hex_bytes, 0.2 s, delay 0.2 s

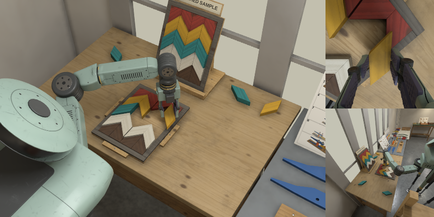R -19 1258 1116, 0 100 -1, 98 0 18, 41. Base. Camera 2177, -3 74 67, 100 3 0

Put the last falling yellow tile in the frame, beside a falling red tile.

80E7F9812800800800B23800800800
